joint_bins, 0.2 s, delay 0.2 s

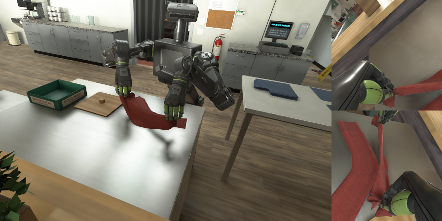R joints 83 17 -62 87 74 -93 15, 505 -7 88, -14 -18 -97, 64 74 -22, 0, tips 14 39 126, 19 51 126, 4 50 125, -12 47 122, -28 49 110. L joints 63 40 -35 103 40 -106 45, 551 272 89, 1 1 -100, -97 -25 -2, 0, tips 16 -40 126, 22 -53 126, 4 -50 126, -13 -47 122, -28 -49 109. Torso joints 317. Base. Camera 1086 555 491, -74 -42 -52, -53 85 7

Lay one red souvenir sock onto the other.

125 127 122 137 133 116 136 0 128 128 128 128 128 128 128 128 128 128 128 128 128 128 128 129 143 111 149 137 131 153 0 128 128 128 128 128 128 128 128 128 128 128 128 128 128 128 128 128 128 128
